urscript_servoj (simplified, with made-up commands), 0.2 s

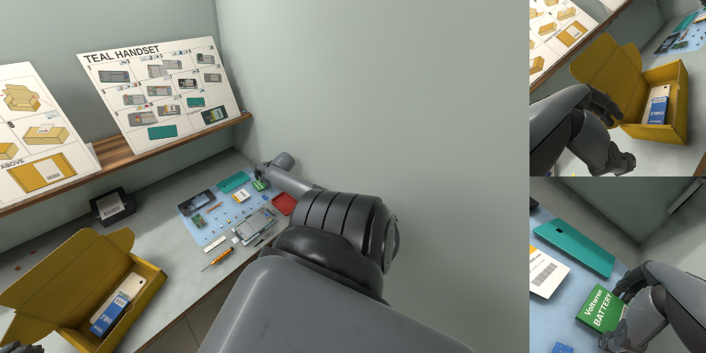R joints -26 42 17 94 33 -41 20, 381 -646 825, 6 -5 -100, 86 -50 7, 55, tips 16 8 124, 27 80 125, 6 80 125, -13 41 58. L joints 6 53 -29 126 48 -45 0, 503 132 938, 16 -17 -97, -66 71 -24, 52, tips 17 -12 124, 27 -81 125, 6 -81 125, -13 -40 66. Torso joints 724. Base. Head -64 44. Camera 87 -74 1482, 32 -64 -70, -90 -45 0
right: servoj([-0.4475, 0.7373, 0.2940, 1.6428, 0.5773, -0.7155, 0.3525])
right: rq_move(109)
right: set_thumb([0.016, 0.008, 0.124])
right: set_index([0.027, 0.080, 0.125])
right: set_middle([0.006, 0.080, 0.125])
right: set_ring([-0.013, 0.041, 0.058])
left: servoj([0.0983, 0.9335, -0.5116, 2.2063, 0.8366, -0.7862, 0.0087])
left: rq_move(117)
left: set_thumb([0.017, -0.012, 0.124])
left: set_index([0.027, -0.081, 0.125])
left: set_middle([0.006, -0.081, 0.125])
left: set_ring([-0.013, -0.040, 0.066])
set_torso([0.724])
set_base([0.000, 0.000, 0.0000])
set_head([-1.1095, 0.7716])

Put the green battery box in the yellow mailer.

right: servoj([-0.4804, 0.6846, 0.3228, 1.6811, 0.5208, -0.6378, 0.3582])
right: rq_move(148)
right: set_thumb([0.018, 0.025, 0.123])
right: set_index([0.026, 0.073, 0.125])
right: set_middle([0.006, 0.073, 0.123])
left: servoj([0.0997, 0.9323, -0.5129, 2.2050, 0.8355, -0.7867, 0.0090])
left: set_ring([-0.013, -0.041, 0.066])
set_base([0.000, 0.000, -0.0002])
set_head([-1.1077, 0.7717])
